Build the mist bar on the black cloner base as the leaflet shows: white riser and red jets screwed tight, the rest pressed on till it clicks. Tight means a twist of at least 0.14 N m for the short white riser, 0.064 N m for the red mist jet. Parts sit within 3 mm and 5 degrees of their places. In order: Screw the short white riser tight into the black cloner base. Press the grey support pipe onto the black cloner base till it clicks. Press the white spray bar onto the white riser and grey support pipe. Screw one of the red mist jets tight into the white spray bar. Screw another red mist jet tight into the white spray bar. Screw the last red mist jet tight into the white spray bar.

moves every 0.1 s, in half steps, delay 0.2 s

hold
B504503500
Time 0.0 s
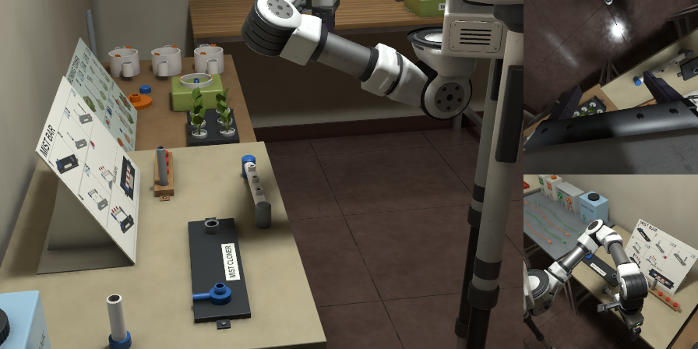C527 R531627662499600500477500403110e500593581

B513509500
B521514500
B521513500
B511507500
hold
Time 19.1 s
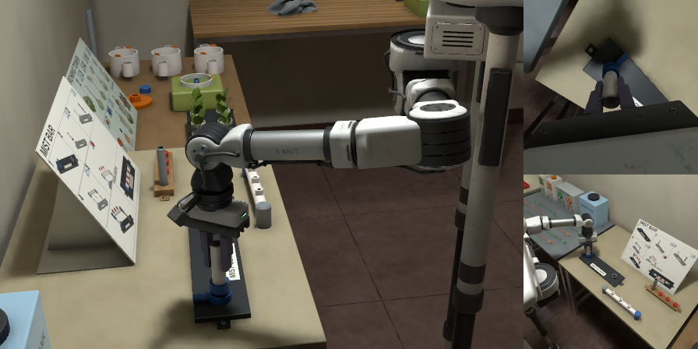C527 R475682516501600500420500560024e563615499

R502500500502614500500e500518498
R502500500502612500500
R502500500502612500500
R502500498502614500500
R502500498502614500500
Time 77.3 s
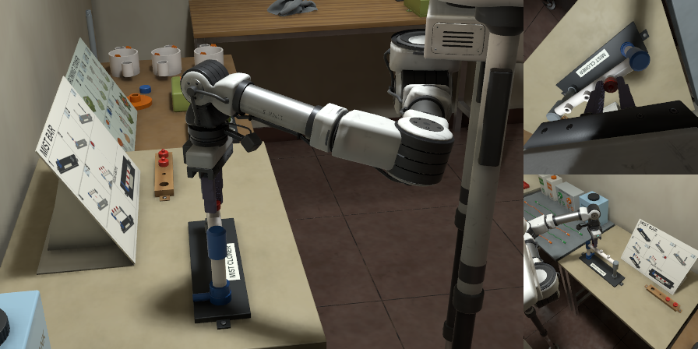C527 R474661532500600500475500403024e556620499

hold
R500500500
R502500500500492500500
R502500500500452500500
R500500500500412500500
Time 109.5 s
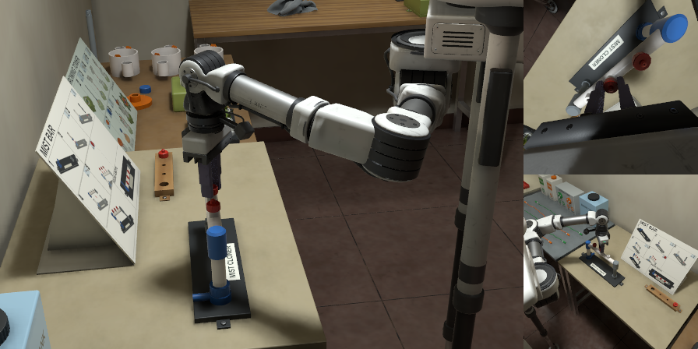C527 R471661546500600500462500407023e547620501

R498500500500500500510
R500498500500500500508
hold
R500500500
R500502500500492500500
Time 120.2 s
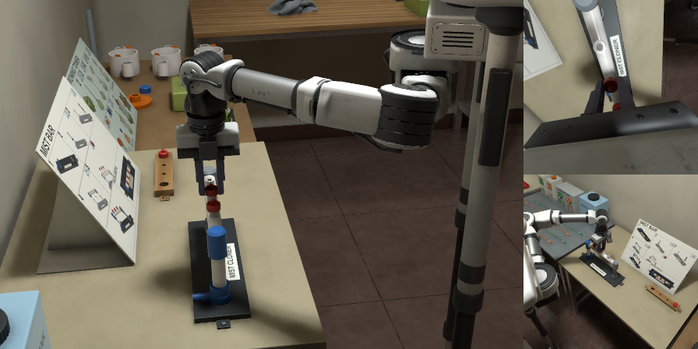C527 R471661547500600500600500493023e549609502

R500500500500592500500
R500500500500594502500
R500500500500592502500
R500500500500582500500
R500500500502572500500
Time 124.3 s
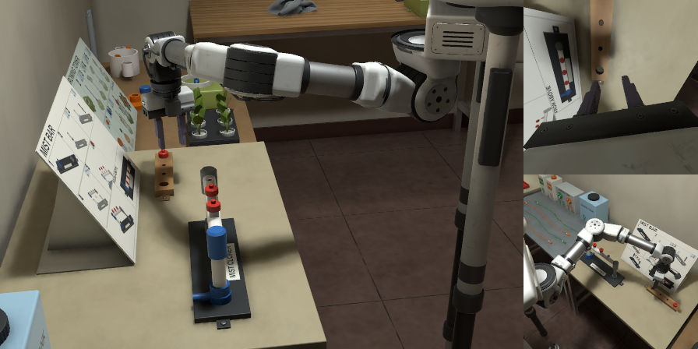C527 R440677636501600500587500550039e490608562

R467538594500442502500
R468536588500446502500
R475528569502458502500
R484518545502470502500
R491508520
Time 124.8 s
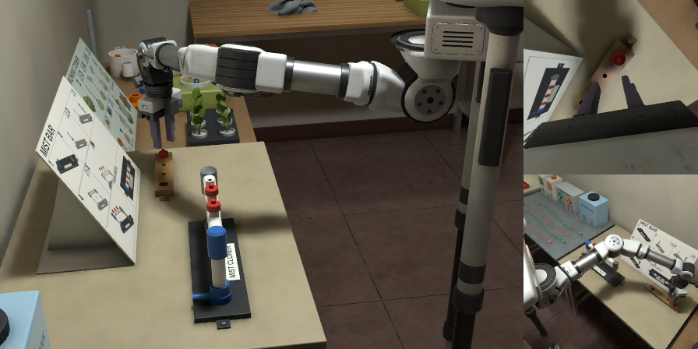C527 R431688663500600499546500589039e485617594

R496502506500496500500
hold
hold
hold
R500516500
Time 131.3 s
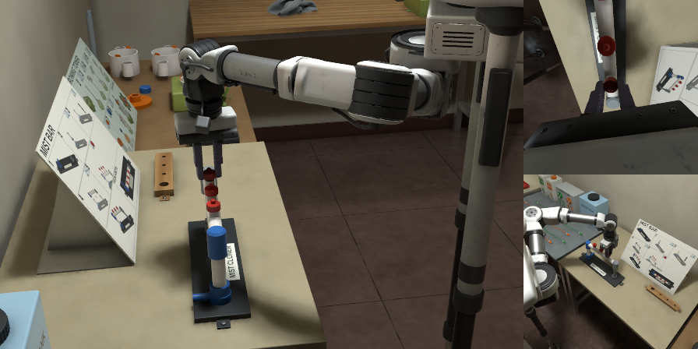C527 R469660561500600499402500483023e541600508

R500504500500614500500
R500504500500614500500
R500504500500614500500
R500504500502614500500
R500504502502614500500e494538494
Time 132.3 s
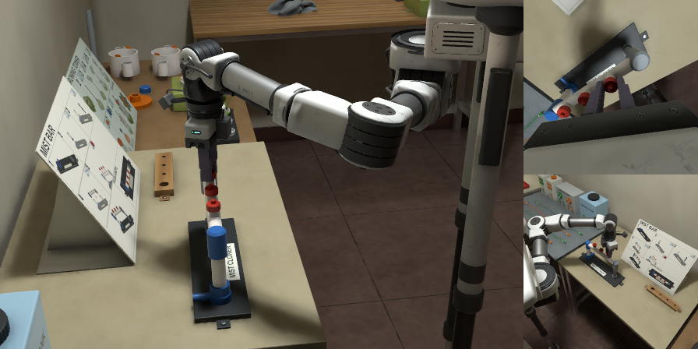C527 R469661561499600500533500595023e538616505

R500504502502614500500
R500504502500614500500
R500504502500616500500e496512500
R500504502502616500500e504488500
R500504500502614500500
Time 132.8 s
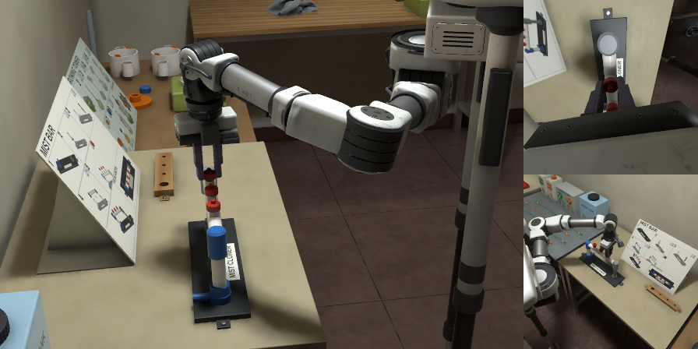C527 R469661561500600500600500510023e538618505

R500504500500614500500
R500504502500614500500e496512500
R500504502500614500500e504486500
R500504500502614500500
R500504500502616500500
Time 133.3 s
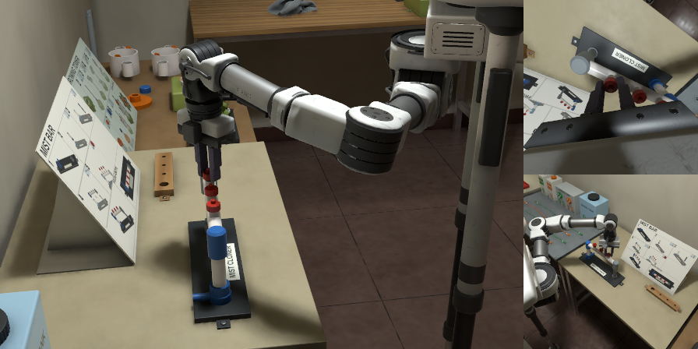C527 R469661561500600500559500419023e538617505

R500504500500614500500
R500504500500614502500
R500504502502606502500
R500504500502568500500
R500504500500526500500
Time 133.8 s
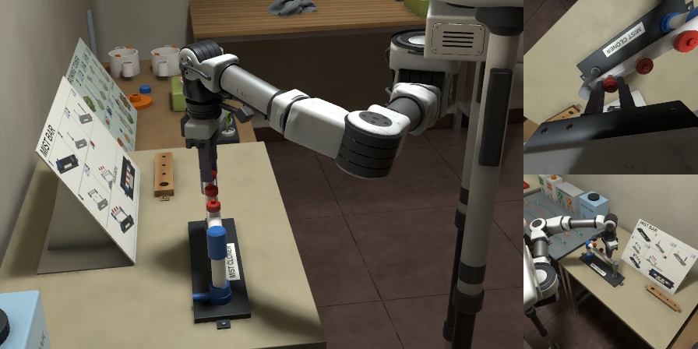C527 R469661561500600500470500405023e537620505

R500504500500506500500
hold
hold
R500504500500500500510
R500504500500500500508
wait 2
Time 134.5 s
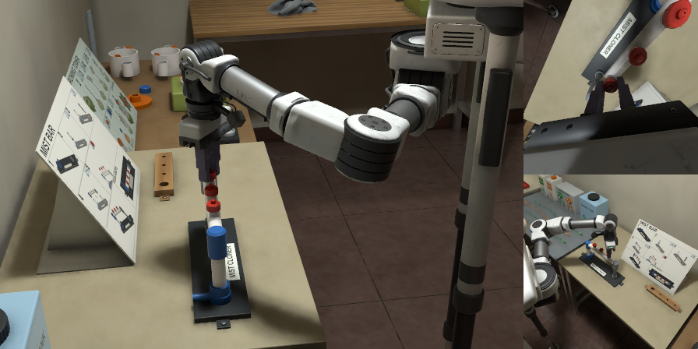C527 R469661561500600500451500413023e537622505

hold
hold
R500498500500492500500
R500498500500454500500
R500500500500412500500
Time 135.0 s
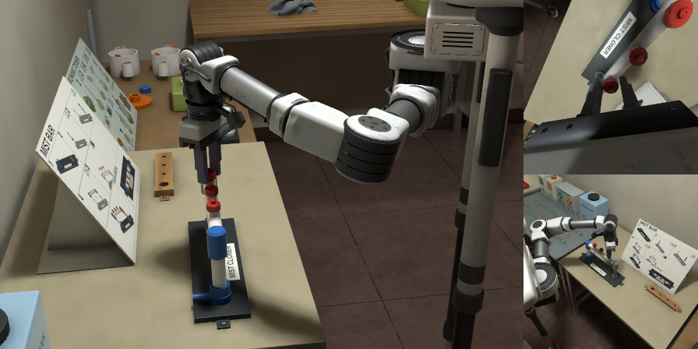C527 R469661561500600500452500413031e537622505

R500500500500392498500
R500500500500388498500
R500500500500388500500
R500500500500388500500
R500500500500388500500
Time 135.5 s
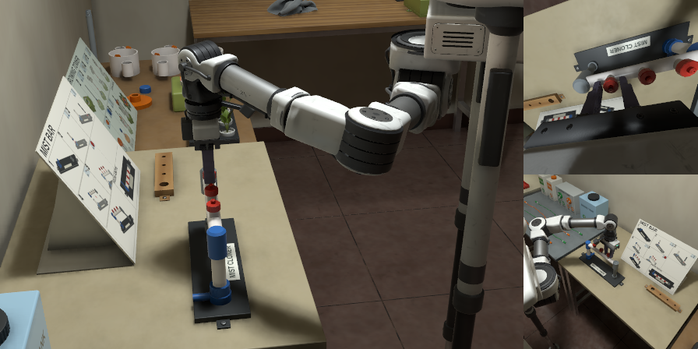C527 R469661561501600500533500406031e538617505

R500500500500388500500
R500500500500388500500
R500500500500388500500
R500498500500388500500
R500500500500388500500
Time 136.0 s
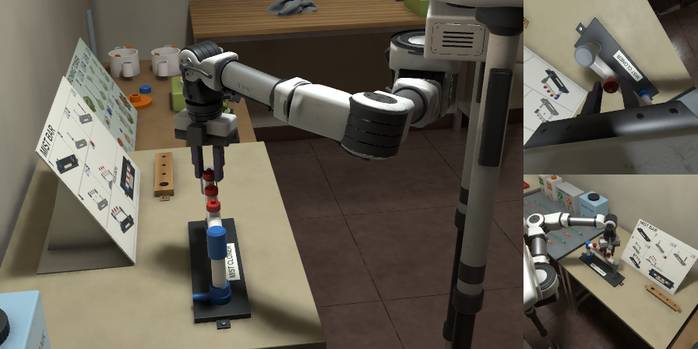C527 R469661561500600500595500470031e539611506

R500500500500388500500
R500500500500388500500
R502500498500388500500
R500500500500388500500
R500500500500388500500e500488504
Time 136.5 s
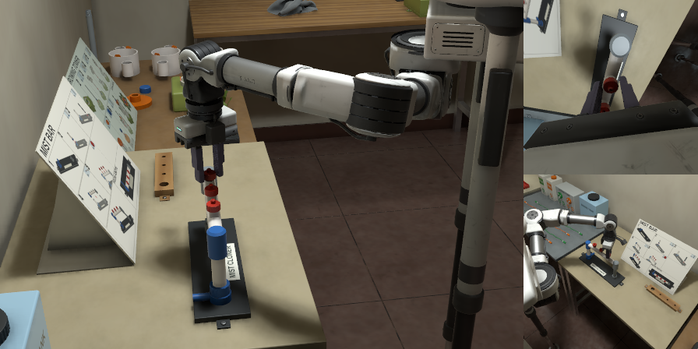C527 R469661561500600500575500566031e541603507

R500500500500388500500
R500500500500390500500e500504498
R500498500500390500500e498508498
R500500502500388500500
R500500500500388498500e498502500
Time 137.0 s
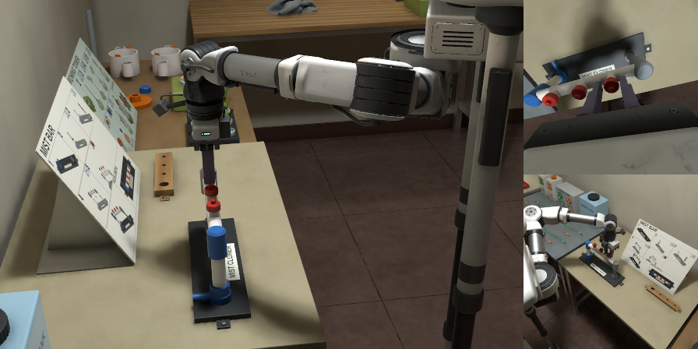C527 R469661561500600499482500598031e542599508

R500498500500388500500e500504498
R500500500500388500500e500506498
R500500500500388500500e500504498
R500500500500388500500
R500500500500388498500
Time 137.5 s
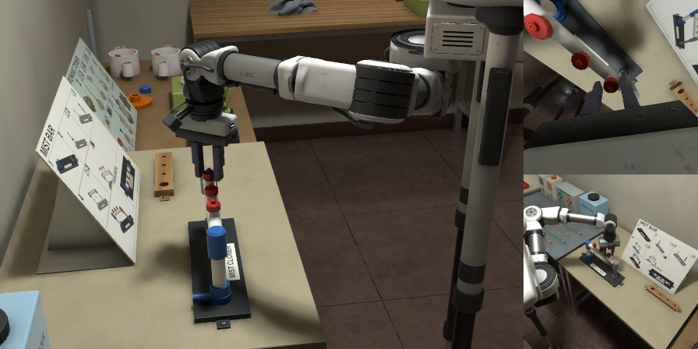C527 R469661561500600500403500525031e542600508

R500500500500396498500
R500500500500434500500e502486506
R500500500500474500500
hold
R500500500500500500489
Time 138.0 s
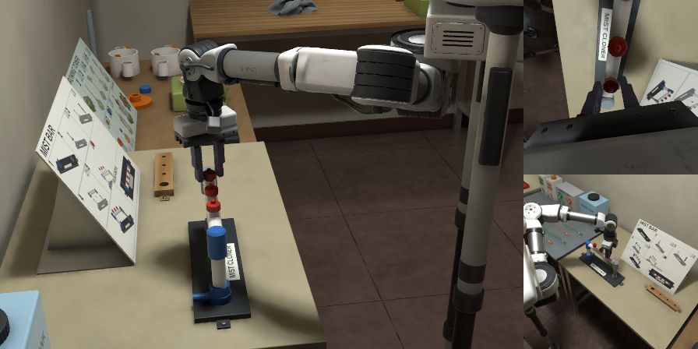C527 R469661562500600500415500447031e542595510

hold
hold
hold
hold
hold
R500500500500508500500
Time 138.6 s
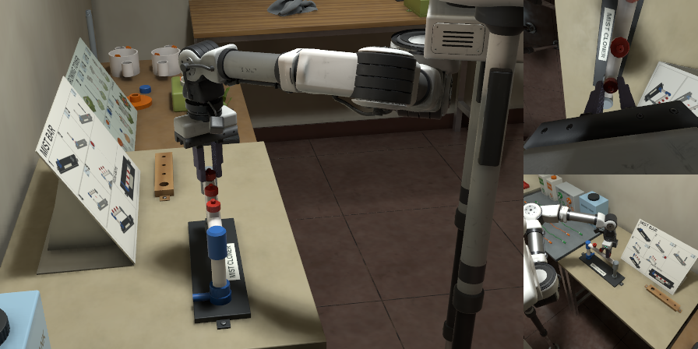C527 R469661561500600500416500446024e542595510

R500500500500548500500
R500500500500588500500
R500500500500608500500
R500500500500612500500
R500500500500614502500
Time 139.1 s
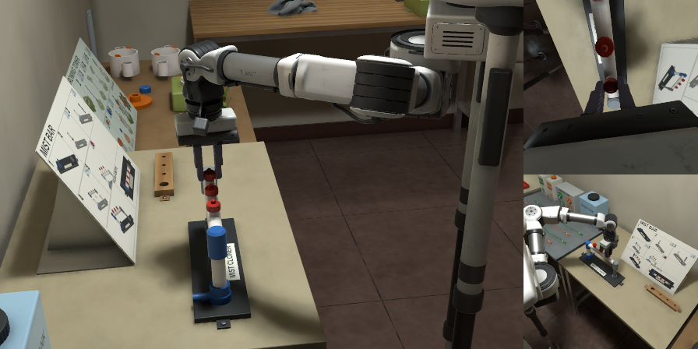C527 R469661561500600500401500487023e542598509

R500500502502614502500
R500500502502614500500
R500500500500612500500e494536492
R500500500500612502500
R500500500502614502500
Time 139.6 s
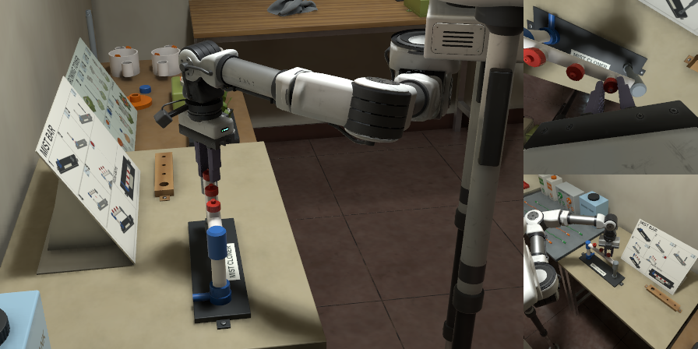C527 R469661561500600499439501579023e540606507

R500500500502614500500
R500500500500612500500
R500500500500612500500
R500500500500614500500
R500500500502614500500
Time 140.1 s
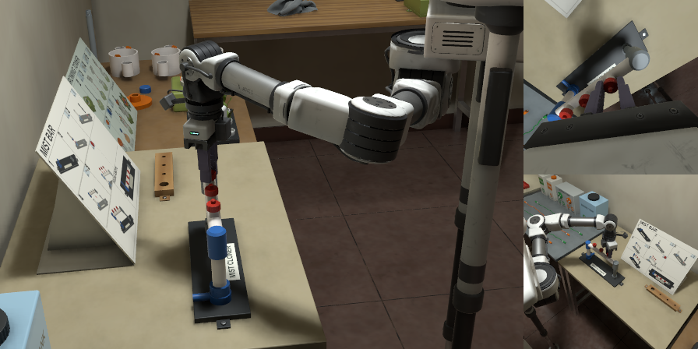C527 R469661561500600500547500588023e538615505

R500500500502612500500e504500498
R500500500500612500500
R500500500500614500500
R500500500500614500500
R500500500500612500500e504484500
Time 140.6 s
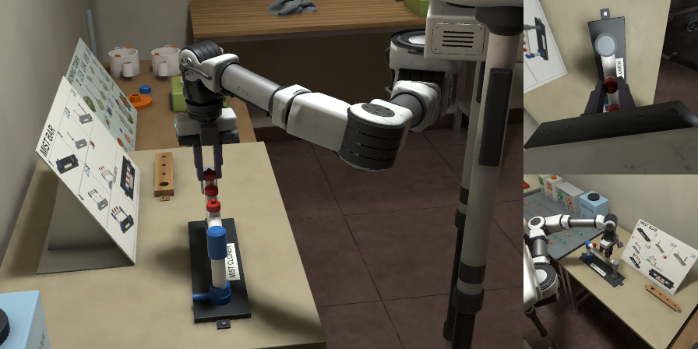C527 R469661562500600500599500515023e538617505

R500500500500612502500
R500500500500614502500
R500500500500614500500e496512500
R500500500502614500500e504488500
R500500500502612502500e506486500
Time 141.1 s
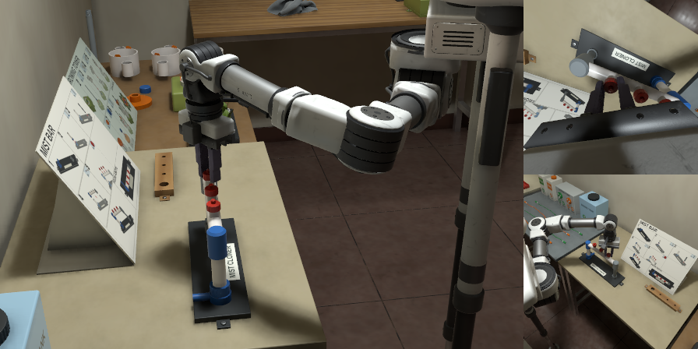C527 R469661561500600500562500422023e538618505

R500500500500612502500
R498500500500614500500
R498500500500606500500
R500498502502566500500
R500498502502526500500
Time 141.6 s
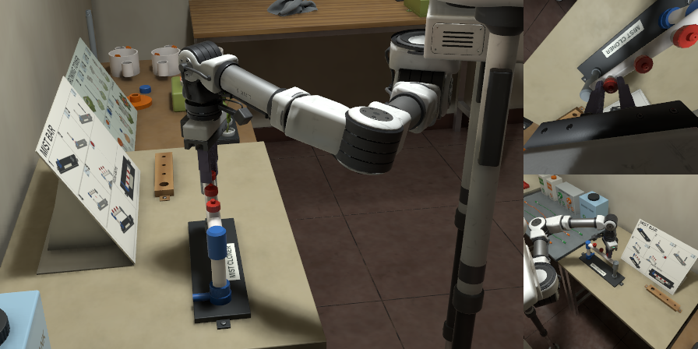C527 R469661561501600499464500407023e537618505

hold
hold
R500500502500498500510
R500500502500498500508
hold
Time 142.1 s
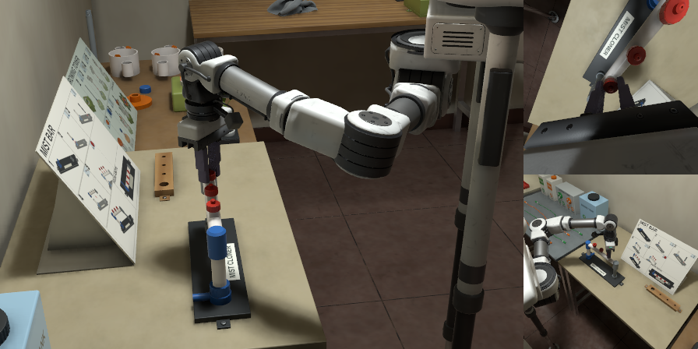C527 R469661561501600499446500416023e537620505

hold
R500500500502492500500
R500500498500454500500
R500500498500412500500
R500500500500390500500
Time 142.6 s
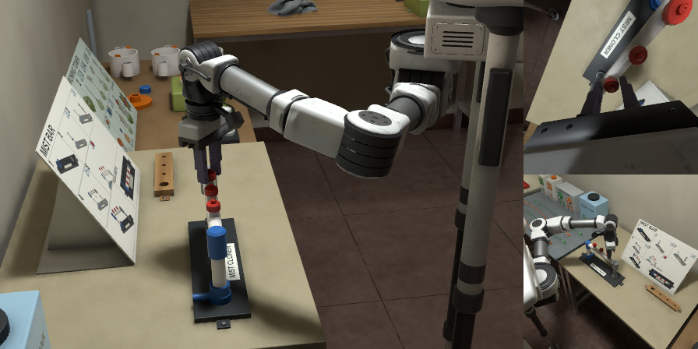C527 R469661562501600500452500413031e537620505

R500500500500386500500
R500500500500388500500
R500500500500388500500
R500500500500386498500
R500500500500386498500
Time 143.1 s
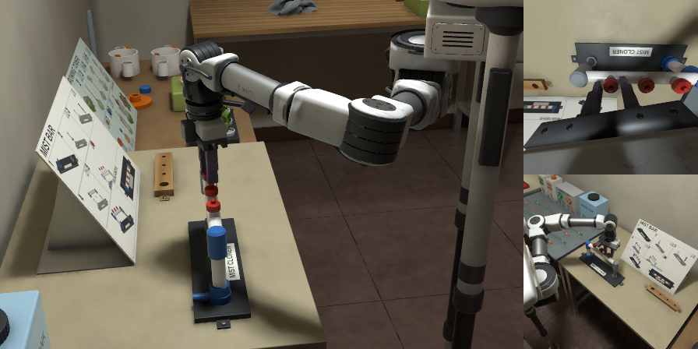C527 R469661562500600500556500417031e539613505

R500500500500386500500
R502500498500388500500
R500500498500388500500
R500498500500386500500
R500498500500386500500
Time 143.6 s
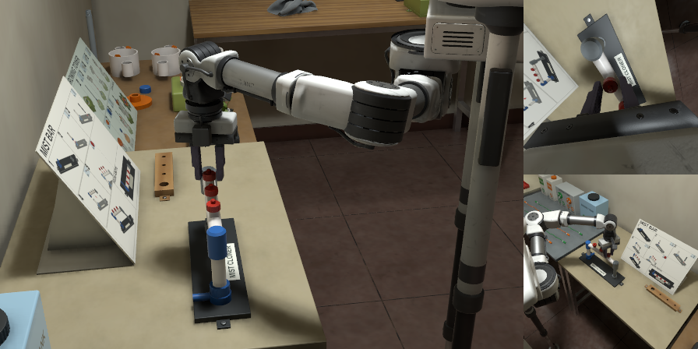C527 R469661561500600500600500496031e540607506

R500500500500388500500
R500500500500388500500e502482506
R500500500500386500500e500494502
R500500500500386500500e502496500
R500500500500386498500e498506498
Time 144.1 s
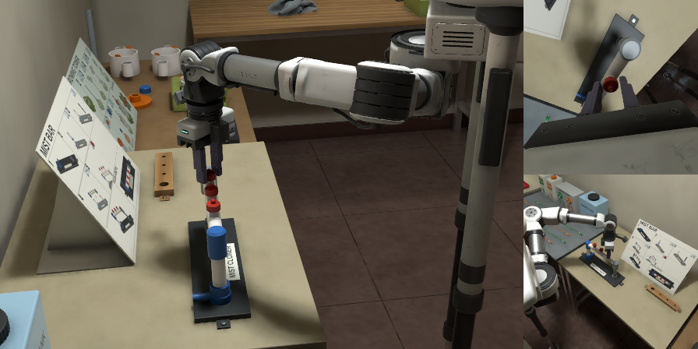C527 R469661561500600500553500585031e542600508

R500500500500388498500
R500500500500388500500e500500500
R500500500500386500500e500506498
R500500500500386500500
R500500500500388500500e498500502
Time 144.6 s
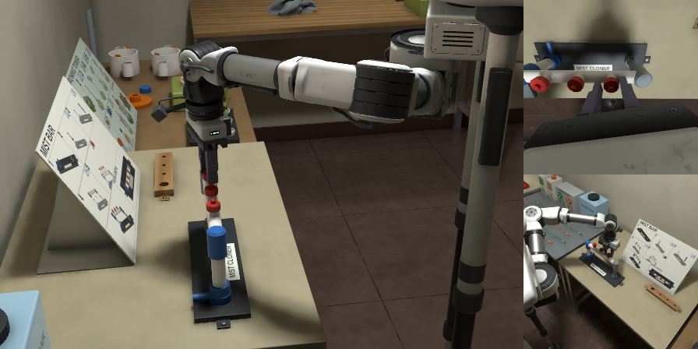C527 R469661561500600500453500589031e542599508

R500500502500388500500e498502500
R500500500500386498500e496508498
R500500500500386498500e498502500
R500500500500386500500
R500500500498394500500e504476508
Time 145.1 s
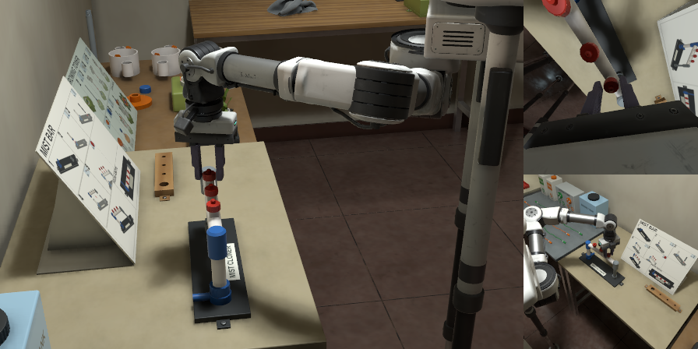C527 R469661561500600500400500504031e542600508

R500500500500434500500
R500500500500476498500
hold
R500500500500500500489
hold
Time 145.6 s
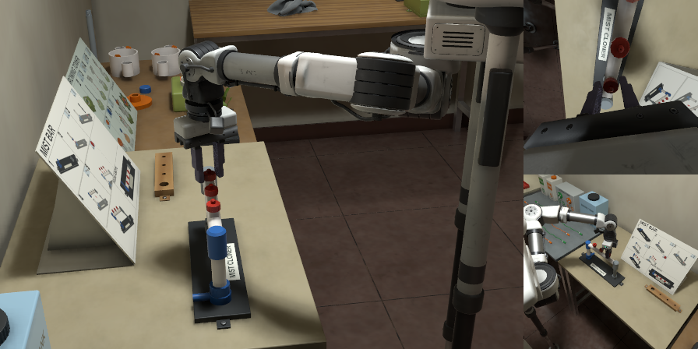C527 R469661561501600500416500446031e542596509

hold
hold
R500500500500508500500
R500500500500546500500
R500500500500588500500
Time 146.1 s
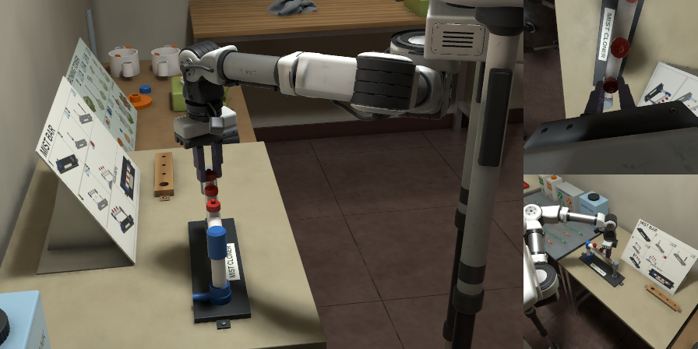C527 R469661561500600500415500448024e542597509

R500500500500610500500
R500500502500614502500
R500500502502612502500
R500500502502612500500
R500500502500614500500
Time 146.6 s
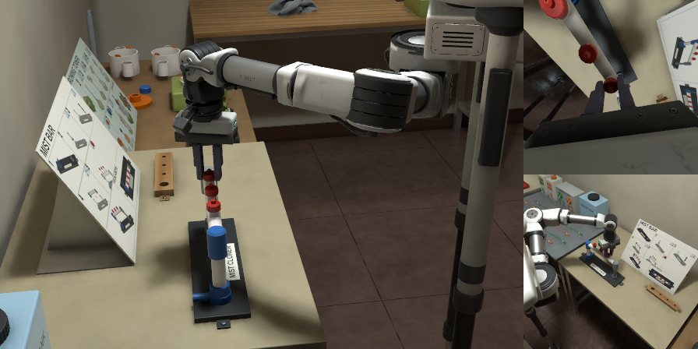C527 R469661561500600499404500528024e541603507

R500500500500614502500e496536492
R500500500502612502500
R500500502502612500500
R500500502502614500500
R500500500502614500500
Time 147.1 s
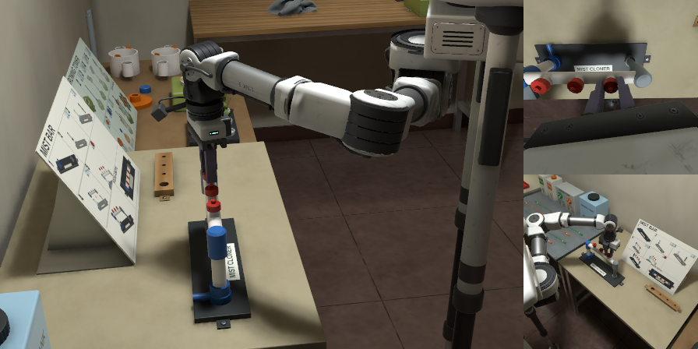C527 R469661561500600499485501599024e539612506

R500500500502614500500
R500500500502612500500
R500500500500612500500
R500500500500614500500e502494500
R500500500502614500500
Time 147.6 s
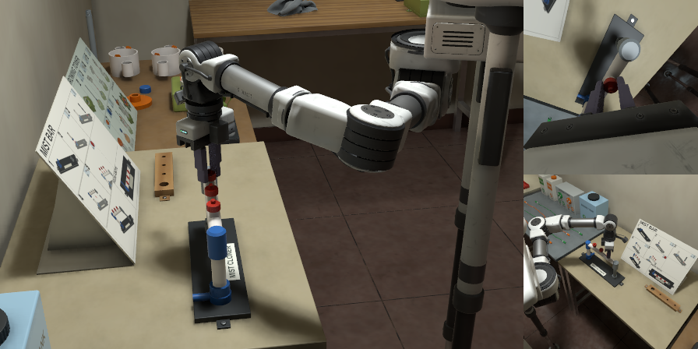C527 R469661561500600500578500562024e538618505

R500500500502612500500
R500500500500612500500e496510500
R500500500500614502500e506482500
R500500500500614502500
R500500500500612500500
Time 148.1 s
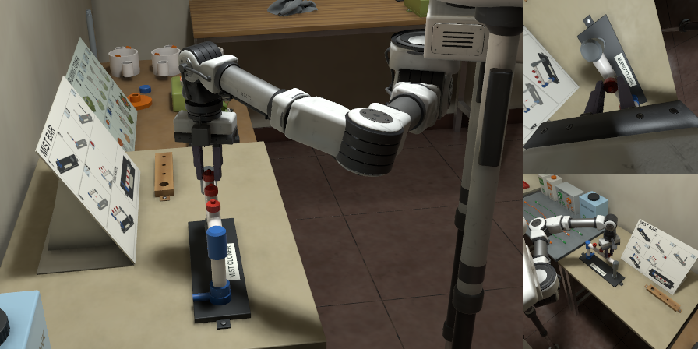C527 R469661562500600500597500474024e538619505

R500500500500612500500e496510500
R500500500500614502500e504488500
R500500500502614502500
R500500500502614500500
R498500500500614500500
